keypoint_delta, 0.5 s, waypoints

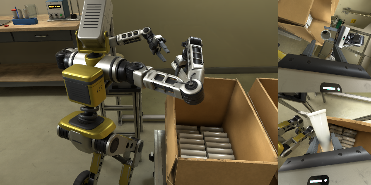R 203 554 1114, -20 91 36, 92 4 40, 41. L 131 493 1224, 47 42 -78, 21 -91 -36, 59. Base. Camera 1483, -2 51 86, 100 4 0

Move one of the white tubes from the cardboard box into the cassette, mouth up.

R484488520510501502480497501 L500500500 B500500500
